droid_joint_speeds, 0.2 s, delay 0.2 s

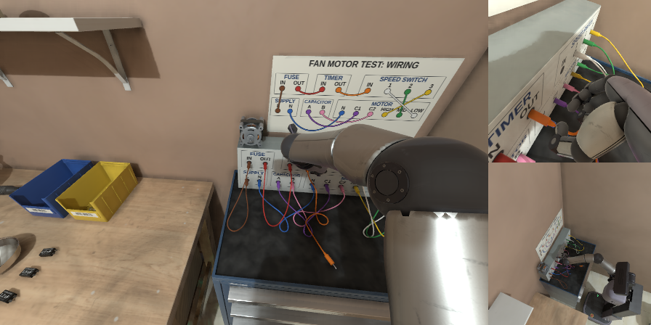R joints 138 -1 14 81 -65 -53 152, 641 -165 1128, 56 7 -83, -2 -100 -9, 9, tips 14 24 91, 15 55 91, 5 36 63, -9 34 56. Torso joints 844. Base. Head 6 38. Camera 138 7 1529, 78 8 -62, 10 -100 0

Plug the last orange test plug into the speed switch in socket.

[0.24, 0.09, 0.08, 0.23, -0.04, -0.08, 0.02, 0.90, 0.000, 0.000, 0.000, 0.000, 0.000, 0.000, 0.000, 0.000, 0.000, 0.000, 0.000, 0.000, -0.002, 0.000, 0.000, 0.00, 0.00, 0.00]
